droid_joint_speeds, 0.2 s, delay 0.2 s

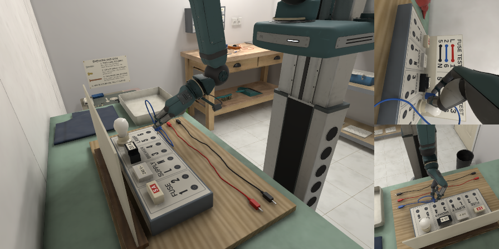R joints -1 63 129 -77 -51, 541 -5 146, 58 -46 -68, 74 64 20, 1, tips 17 35 124, 17 56 126, 7 45 63. Torso joints 824. Camera 697 591 461, -34 -81 -47, -91 41 -5

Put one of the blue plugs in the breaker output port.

[0.00, 0.10, -0.06, -0.03, -0.02, 1.00, 0.000, -0.027, 0.008, -0.009, 0.023, 0.011, 0.000, 0.000, 0.000, 0.000]
